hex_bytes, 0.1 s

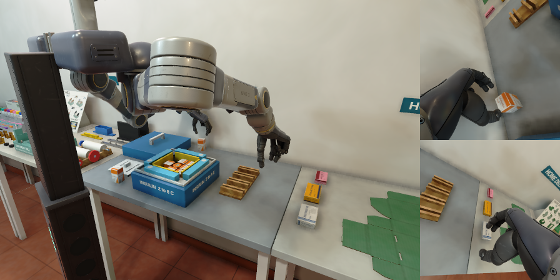R 180 337 687, 0 100 0, 73 0 68, 47, tips 15 16 124, 23 78 125, 7 78 125, -10 40 66, -21 39 59. L -50 475 1341, 5 99 16, -96 0 28, 49, tips 15 -15 124, 23 -79 125, 6 -79 125, -10 -40 66, -21 -39 60. Base. Camera 589, 0 36 93, 100 0 0

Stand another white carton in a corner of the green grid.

80080080080080080081580080080080080080080080080080080080080080080080D8018498008008007D5800800800800800800800800800800800800800800800800800800
